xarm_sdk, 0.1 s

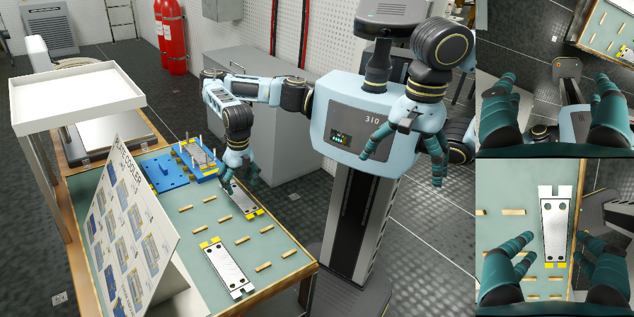R 361 -237 80, 0 0 -100, -94 34 0, 61, tips 19 -38 131, 19 39 131, -19 39 131, -19 -38 131. L 372 176 341, 0 0 -100, 0 -100 0, 112, tips 19 66 131, 19 -66 131, -19 -66 131, -19 66 131. Base. Camera 969 270 710, -63 -53 -56, -63 77 -2
right.set_servo_cartesian([360.9, -236.8, 80.3, 179.9, -0.3, -110.1])
right.set_gripper_position(463)
right.move_thumb(18.8, -38.4, 130.9)
right.move_index(18.6, 38.6, 131.1)
right.move_middle(-18.6, 38.5, 131.2)
right.move_ring(-18.6, -38.1, 131.1)
left.set_servo_cartesian([371.8, 175.6, 341.0, -180.0, 0.1, 0.0])
left.set_gripper_position(850)
left.move_thumb(18.6, 66.1, 131.0)
left.move_index(18.6, -66.1, 131.0)
left.move_middle(-18.6, -66.1, 131.0)
left.move_ring(-18.6, 66.1, 131.0)
base.move(0.0, 0.0, 0.0)

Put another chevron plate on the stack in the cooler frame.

right.set_servo_cartesian([362.9, -232.5, 77.9, 180.0, 0.2, -110.1])
right.set_gripper_position(466)
right.move_thumb(18.8, -38.0, 130.9)
right.move_index(18.6, 38.2, 131.1)
right.move_middle(-18.6, 38.2, 131.2)
left.set_servo_cartesian([372.0, 175.6, 340.9, -180.0, 0.1, 0.0])
base.move(0.0, 0.1, 0.0)
